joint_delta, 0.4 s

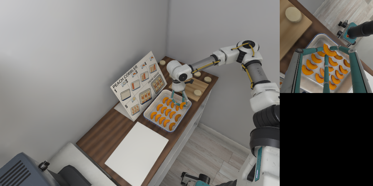R joints 113 69 -117 118 106 -90 -46, 422 -359 69, -28 3 -96, -2 100 4, 26, tips 0 -18 199, 18 10 199, -16 10 199. Torso joints 343. Base. Camera 301 315 989, 36 -53 -77, -87 -48 -7

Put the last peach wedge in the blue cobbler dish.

R487504493497486504494485t500501500i494497498m504500499 B500500500
